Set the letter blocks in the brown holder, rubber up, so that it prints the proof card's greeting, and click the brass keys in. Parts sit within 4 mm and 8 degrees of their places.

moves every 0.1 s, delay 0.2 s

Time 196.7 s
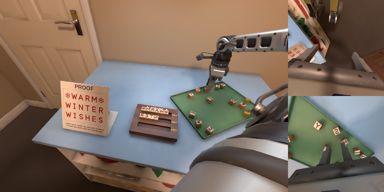C543 R587603381500600500534500594032e600527314 L427552248500600500421500438110e401483182 E463543

R528506516
R514508509500501500500
R506504504
R501502501500500499500
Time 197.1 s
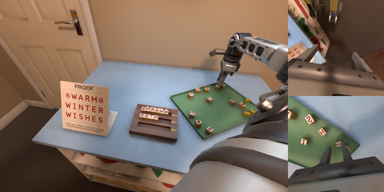C543 R601605389499600500537500593032e595543318 L427552248500600500421500438110e401483182 E463543

hold
hold
hold
R499504500
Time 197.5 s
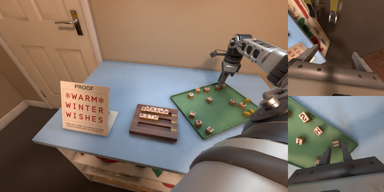C543 R602606390500600500537500593032e594544319 L427552248500600500421500438110e401483182 E463543

R499508501
R499511501
R500512500
R500512499
